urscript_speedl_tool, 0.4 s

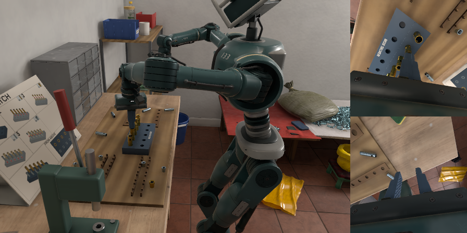R -45 466 1410, 0 100 0, 31 0 95, 32. L -153 492 969, -1 100 1, -96 0 -28, 0. Base. Camera 598, 1 42 91, 100 -3 0

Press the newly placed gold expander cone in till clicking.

speedl(in_tool([0.000, 0.000, 0.000, 0.00, 0.00, 0.00]), a=5) # right
rq_move(181) # right
speedl(in_tool([-0.001, -0.002, 0.012, 0.00, 0.00, 0.00]), a=5) # left
rq_move(255) # left
set_base([0.000, 0.000, 0.000])
